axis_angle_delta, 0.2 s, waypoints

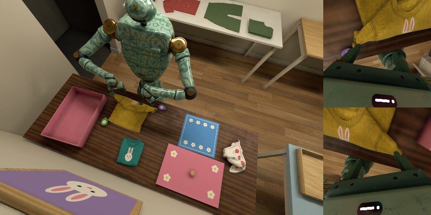R 326 -145 98, -8 7 -99, 46 -88 -10, 92. L 324 110 98, -9 -7 -99, -47 -88 11, 92. Base. Camera 811 346 1124, -42 -10 -90, -32 95 5

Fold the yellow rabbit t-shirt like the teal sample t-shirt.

right position: 1.3 0.3 -0.6; rotation: 0.30 0.39 0.87 7.5; gripper: 8.6
left position: 1.4 -0.4 -0.6; rotation: -0.28 0.39 -0.88 7.4; gripper: 8.6
base: 0.0 0.0 0.0
